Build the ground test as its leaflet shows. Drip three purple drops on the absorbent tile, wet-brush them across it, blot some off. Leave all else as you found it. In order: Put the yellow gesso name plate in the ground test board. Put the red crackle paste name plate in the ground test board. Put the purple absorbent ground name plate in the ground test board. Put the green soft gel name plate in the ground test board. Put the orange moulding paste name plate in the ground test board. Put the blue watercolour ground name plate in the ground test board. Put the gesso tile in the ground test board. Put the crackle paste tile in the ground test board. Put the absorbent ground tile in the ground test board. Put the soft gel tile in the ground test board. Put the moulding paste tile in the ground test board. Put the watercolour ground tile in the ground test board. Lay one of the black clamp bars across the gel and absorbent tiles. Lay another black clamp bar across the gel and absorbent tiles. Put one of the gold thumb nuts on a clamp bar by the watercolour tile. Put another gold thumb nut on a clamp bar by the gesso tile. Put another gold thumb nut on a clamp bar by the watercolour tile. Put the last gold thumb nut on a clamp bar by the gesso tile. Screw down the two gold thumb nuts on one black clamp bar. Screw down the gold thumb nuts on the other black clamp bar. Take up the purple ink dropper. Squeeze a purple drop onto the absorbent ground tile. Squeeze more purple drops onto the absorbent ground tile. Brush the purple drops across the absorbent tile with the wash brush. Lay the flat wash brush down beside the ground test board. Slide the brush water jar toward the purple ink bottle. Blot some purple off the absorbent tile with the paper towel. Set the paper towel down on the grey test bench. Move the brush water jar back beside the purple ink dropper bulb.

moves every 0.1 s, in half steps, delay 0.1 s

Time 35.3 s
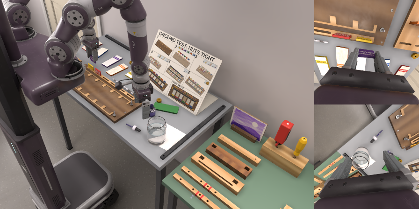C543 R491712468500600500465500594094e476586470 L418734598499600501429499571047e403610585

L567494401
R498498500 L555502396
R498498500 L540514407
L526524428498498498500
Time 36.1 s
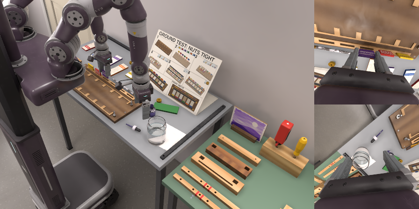C543 R491712468500600500465500594094e476586470 L437739568500600500429500570047e418615562

hold
hold
hold
hold
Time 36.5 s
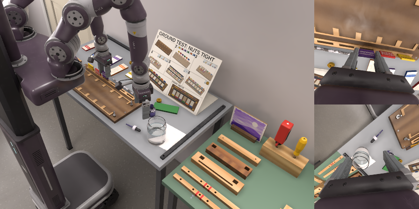C543 R491712468500600500465500594094e476586470 L437740568500600500429500570047e418616562

hold
hold
hold
R494496499 L496500502
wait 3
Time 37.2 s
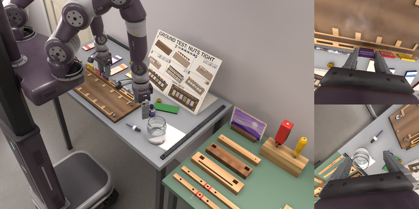C543 R491712468500600500465500594094e476586470 L436740569500600500429500570047e418616563

L498500500
L498504502498502502500
L498508502
L496510502
L496510500
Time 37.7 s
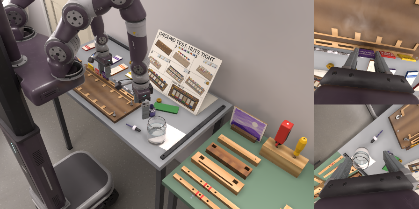C543 R491712468500600500465500594094e476586470 L436741569499600499430500571047e418617563

L498510500
L498498500
hold
hold
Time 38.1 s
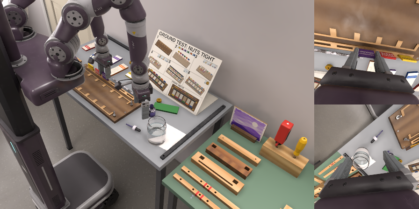C543 R491712468500600500465500594094e476586470 L436742569499600499430500571047e418618563

hold
hold
hold
hold
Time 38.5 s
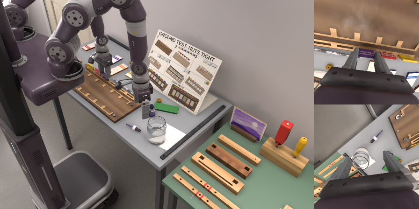C543 R491712468500600500465500594094e476586470 L436742569499600499430500571047e418618563

L498500500
L498502500
L498502498
L498502498
hold
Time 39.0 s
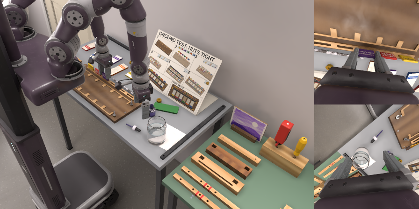C543 R491712468500600500465500594094e476586470 L437743569499600499430500571047e419618563

L498500498
L498502498
hold
L498502500
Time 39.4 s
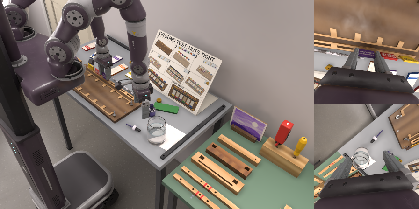C543 R491712468500600500465500594094e476586470 L437743568499600499430500571047e419619563

hold
L496500502
hold
hold
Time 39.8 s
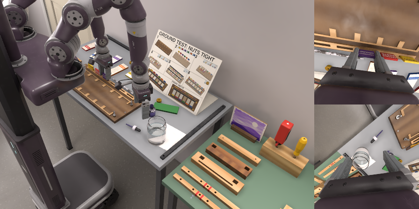C543 R491712468500600500465500594094e476586470 L437744569499600499430500571047e419619563

L498498500
hold
L498502500
L498504500
L498504500
L498504500
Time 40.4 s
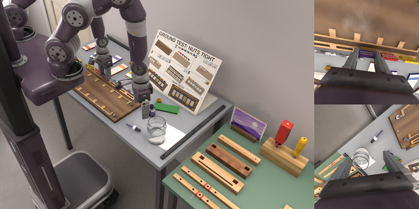C543 R491712468500600500465500594094e476586470 L437744569499600499430500571047e419620563

hold
L498498500
hold
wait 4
L496498500500500500510
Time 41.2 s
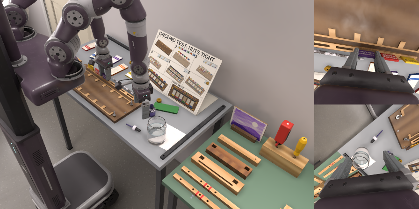C543 R491712468500600500465500594094e476586470 L437745569499600499430500571047e419620563

L496498500500500500509
hold
L498484500
L496464500
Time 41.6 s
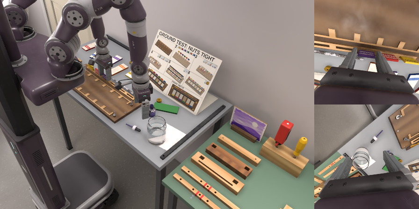C543 R491712468500600500465500594094e476586470 L437745569499600499430500571056e419620563

L479454512
L453454528
L428468546
L408486560
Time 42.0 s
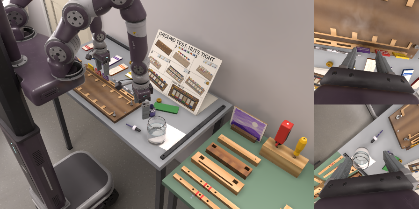C543 R491712468500600500465500594094e476586470 L432736571499600499430500571056e415612565

L396496565
L394498565
L394500565
Re502500500 L396500565500498500500e415500559
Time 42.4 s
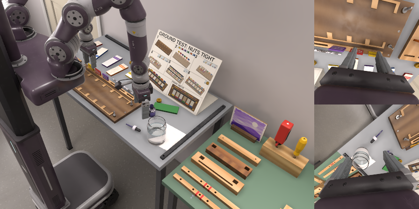C543 R491712468500600500465500594094e476586470 L412734585499600499430500571056e404608579

L398498565
L398496567502500500503
L398496569
L397496571
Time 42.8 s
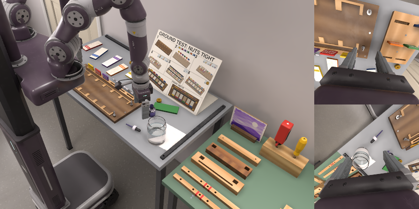C543 R491712468500600500465500594094e476586469 L390735598500600500429500571057e386608592

L397496571
L399496572
L408500564
L421506555502498500500
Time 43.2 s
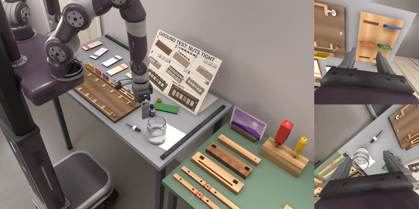C543 R491712468500600500465500594094e476586469 L369734612500600500429500571059e366608604

L448514540
L476524522
L493518511
L498506504
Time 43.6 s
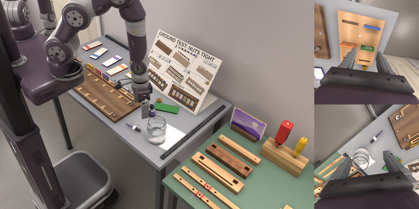C543 R491712468501600500465500594094e476586469 L357738620500600500428500570059e356612612

hold
hold
hold
hold
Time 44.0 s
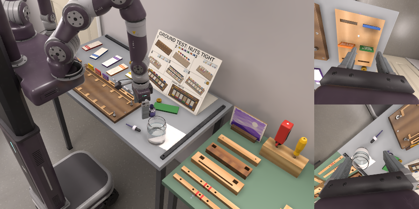C543 R491712468501600500465500594094e476586470 L357739621500600501428500570059e356613611

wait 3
L500500498
hold
L500498498
hold
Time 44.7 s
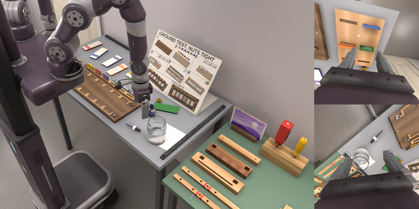C543 R491712468501600500465500594094e476586469 L357739621500600501429499570059e356613611

hold
L498520498500502500500
L498540498
L498542500
L498530500500500500500
